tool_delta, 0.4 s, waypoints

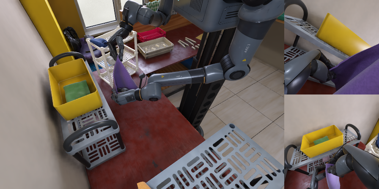R -124 378 563, 15 71 -68, -95 30 9, 0, tips 14 37 124, 24 52 125, 6 51 124, -13 48 121. L -163 547 507, -64 34 69, 72 -4 69, 0, tips 16 -36 125, 24 -51 125, 6 -50 125, -13 -48 121. Base. Camera 743, -2 75 66, 100 3 0

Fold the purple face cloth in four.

R498500500500498498500t505522492i499485494m500494498r500501500 L501499494498498501500t503477491i499513495m500508496r500500500 B500500500
